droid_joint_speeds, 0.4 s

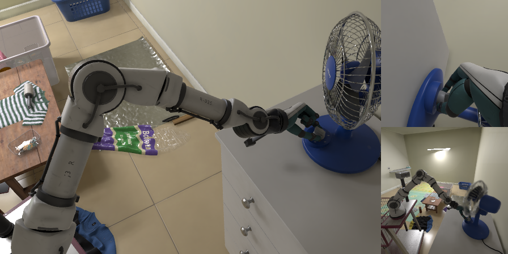R joints -21 46 -45 97 -20 -20 -20, 1028 -298 1000, 40 -76 -51, 89 47 0, 13, tips 14 27 124, 16 65 125, 6 45 63, -10 43 55. Camera 395 -541 1751, 41 52 -75, 72 -69 -9

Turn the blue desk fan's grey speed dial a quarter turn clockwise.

[-0.37, 0.42, -0.52, -0.31, 0.64, 0.74, 0.21, 1.00, 0.000, 0.000, 0.000, 0.000, 0.000, 0.000, 0.000, 0.000, 0.000, 0.000, 0.000, 0.000]
